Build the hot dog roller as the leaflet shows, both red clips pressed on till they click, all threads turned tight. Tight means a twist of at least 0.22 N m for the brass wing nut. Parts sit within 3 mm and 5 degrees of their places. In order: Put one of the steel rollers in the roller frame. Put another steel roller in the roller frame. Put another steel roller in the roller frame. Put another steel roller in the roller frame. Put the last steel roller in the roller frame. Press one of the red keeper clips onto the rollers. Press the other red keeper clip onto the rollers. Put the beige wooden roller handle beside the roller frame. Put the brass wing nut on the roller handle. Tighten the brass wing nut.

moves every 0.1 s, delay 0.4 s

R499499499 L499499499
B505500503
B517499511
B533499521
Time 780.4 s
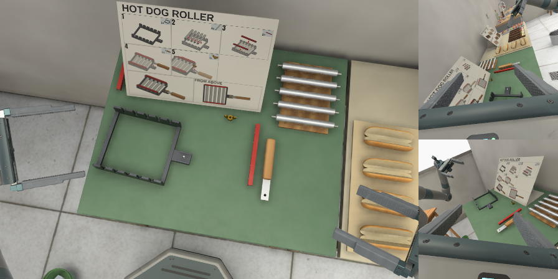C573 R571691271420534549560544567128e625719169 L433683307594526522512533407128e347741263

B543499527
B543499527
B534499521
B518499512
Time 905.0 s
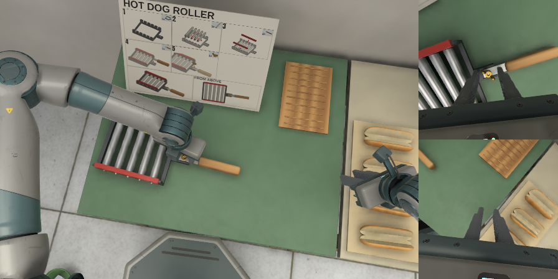C573 R589730295487594532593500538025e641675201 L481760317500600500592500462046e401668333

L499499500500513500463
L499499500500528500500e502496500
L499499500500548500500
L499499499500562500500
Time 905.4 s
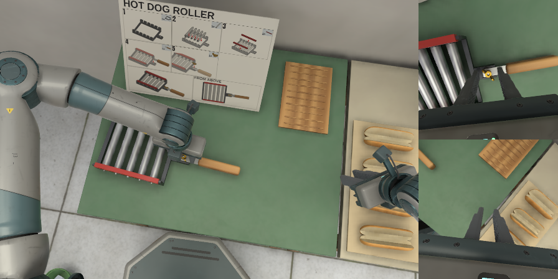C573 R589730295487594532593500538025e641675201 L481760317500600500595500469046e402668333

L499499499500572500500e503495500
L499499500500576500500
L499499500500577500500
L499499500500577500500e502495500
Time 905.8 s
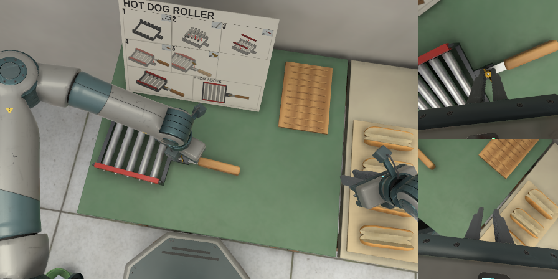C573 R589730295487594532593500538025e641674201 L481760317500600500581500442014e402667333

L499499500500577500500
L499499500500577500500
L499499500500578500500e503495500
L499499500501578500500
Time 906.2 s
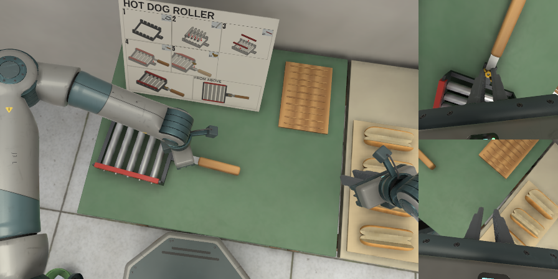C573 R589730295487594532593500538025e641674201 L481760317500600500515500401014e402666333

L499499500501578500500
L499499500501577500500
L499499500501577500500e502495500
L499499500501571500510
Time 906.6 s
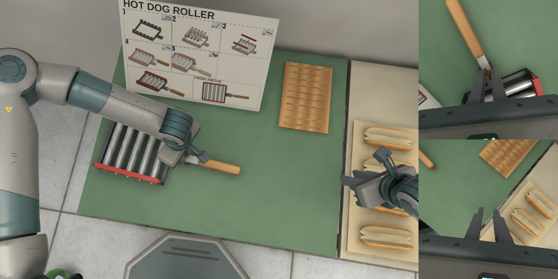C573 R589730295487594532593500538025e641674201 L481760317500600500438500422014e402665333

L499499500501536500504
L499499500500494500527
L499499499500456500500e502500500
L499499499500435500500
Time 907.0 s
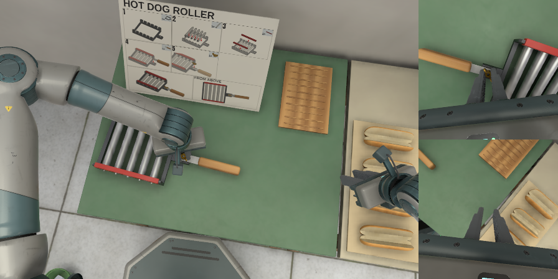C573 R589730295487594532593500538025e641674201 L481760317500600500400500493014e403664333

L499499499500426500500
L499499499500423500500
L499500499500422500500e498505501
L499500499500421499500
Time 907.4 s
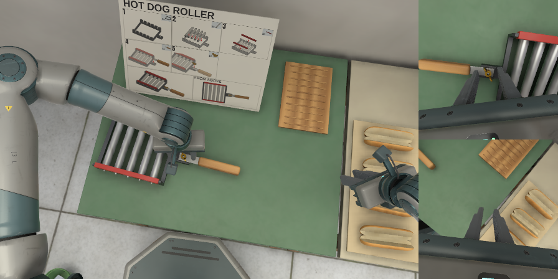C573 R589730295487594532593500538025e641673201 L481760317500600500400500491046e403663333

L499499499500421499500
L499499499500421500500e500503500
L499499499500422500500
L499499500500422500500
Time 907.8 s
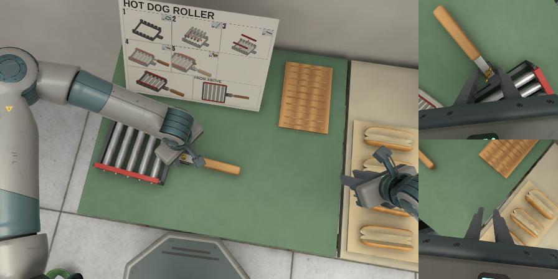C573 R589730295487594532593500538025e641674201 L481760317500600500439500421046e403664333

L499499499500422500500
L499499499500423500500e500505500
L499500499500429500500
L499500499501442500463
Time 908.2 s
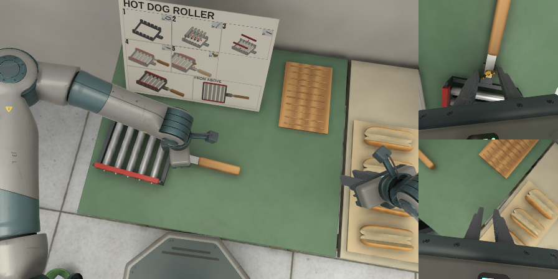C573 R589730295487594532593500538025e641674201 L481760317500600500518500402046e402665333

L499499499501472500500
L499499499501505500500
L499499499500538500500e502497500
L499499499500559500500
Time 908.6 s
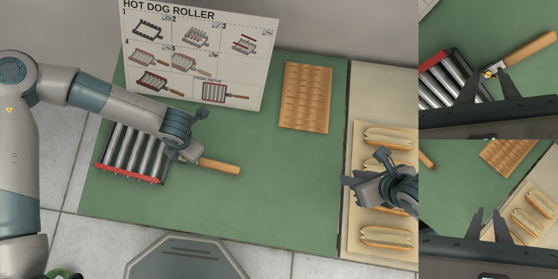C573 R589730295487594532593500538025e641674201 L481760317500600500583500444046e402667333

L498499499500571500500
L498499500500575500495e502495500
L498499500500577500500
L498499500500578500500
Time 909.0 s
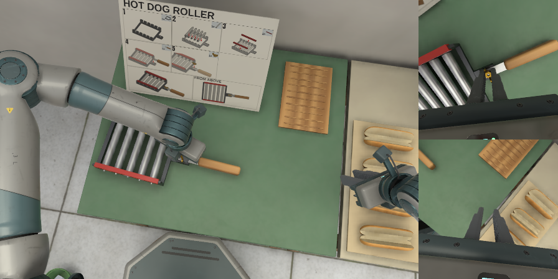C573 R589730295487594532593500538025e641674201 L482760317500600500581500442014e402667333

L498499500500578500500e502496500
L498499500501578500500
L498499501501578500500
L498499501501578500500e503494500
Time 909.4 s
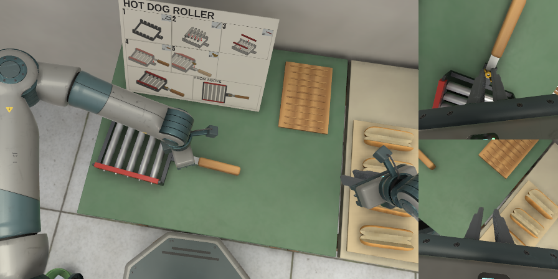C573 R589730295487594532593500538025e641674201 L482760317500600500516500401014e402666333

L498499501501578501500
L498499501501578501500
L499499501501578500500
L499499501501575500500e504495499
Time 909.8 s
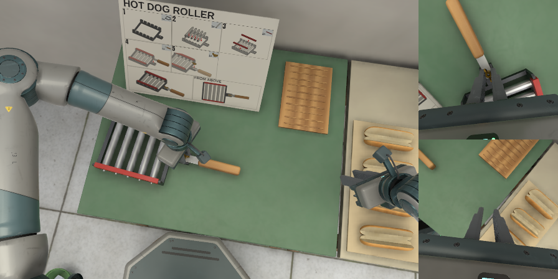C573 R589730295487594532593500538025e641673201 L482760317501600499438500421014e402665333

L499499501501555500500
L499499501501533500500
hold
hold
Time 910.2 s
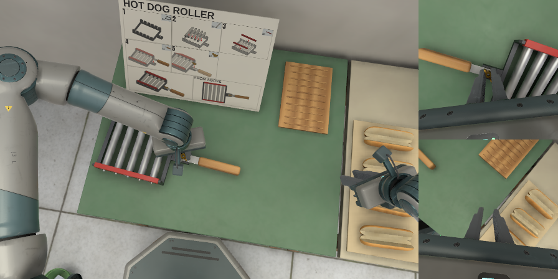C573 R589730295487594532593500538025e641673201 L481760317500600499400500492014e403664333

hold
hold
L500499500501481500510
L500499500501461500532
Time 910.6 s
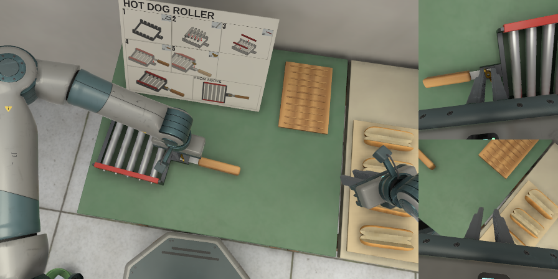C573 R589730295487594532593500538025e641674201 L481760317500600500404500529014e403662333

L500499500500441500500
L499499499500430500500e499504501
L499499499500425499500
L499499499500423499500
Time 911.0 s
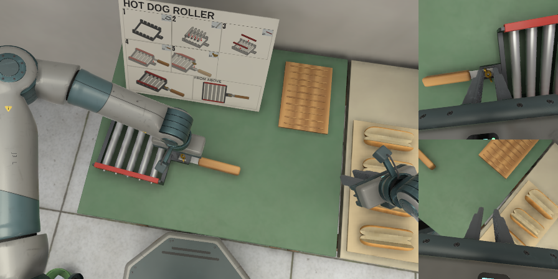C573 R589730295487594532593500538025e641674201 L481760317500600500403500523039e403662333

L499500499500422499500e500504500
L499499499500422500500
L499499499500421500500
L499499499500421500500
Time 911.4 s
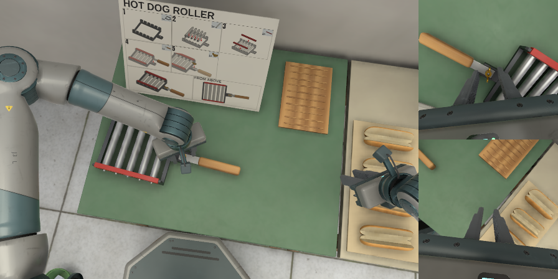C573 R589730295487594532593500538025e641674201 L481760317500600500412500452046e403664333

L499499499500421500500e500504500
L499499500500422500500
L499499499500422500500
L499499499500423499500
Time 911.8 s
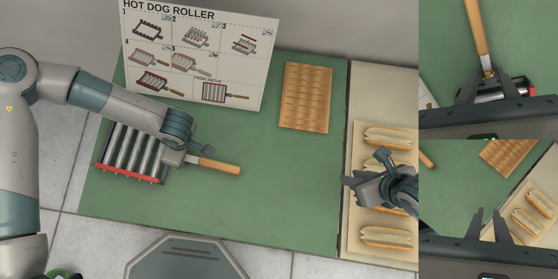C573 R589730295487594532593500538025e641674201 L481760317500600500476500403046e403665333

L499500499501429499500e500505500
L499500499501442500463
L499500499500472500500
L499499499500504500500
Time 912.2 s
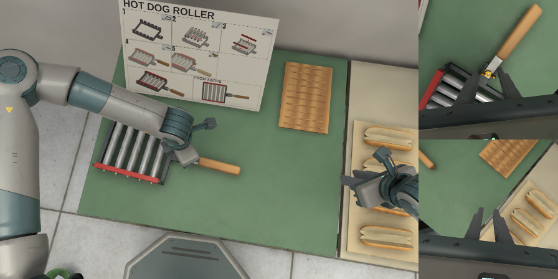C573 R589730295487594532593500538025e641674201 L481760317500600500556500417046e402666333

L500499499500531500500
L499499499500545500500
L499499499500551500495e503496500
L499499499500553500500
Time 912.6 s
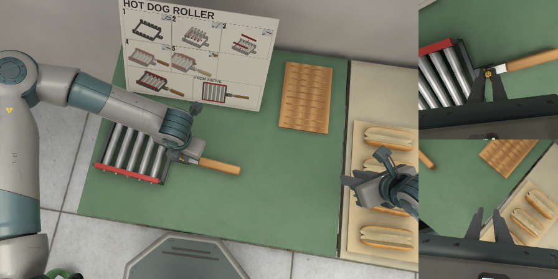C573 R589730295487594532593500538025e641674201 L481760317500600500591500459014e402667333

L499499499500554500500
L499499499500552500500
L500499499500538500500
L500499499500522500500
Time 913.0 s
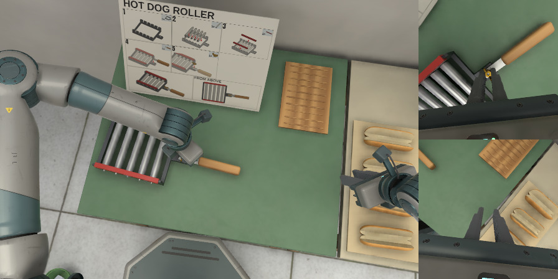C573 R589730295487594532593500538025e641674201 L481760317500600500565500424014e402667333

hold
L500499499500503500500
hold
hold
